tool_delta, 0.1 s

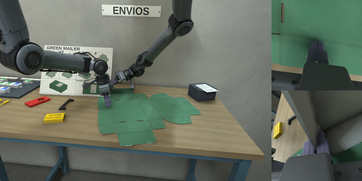R -162 371 959, -88 42 -23, 1 49 87, 7. L -130 417 810, 17 98 4, 20 0 -98, 0. Base. Camera 435, 1 38 92, 100 -3 0

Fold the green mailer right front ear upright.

R501501497501501500493 L497502509500500500505 B500500500
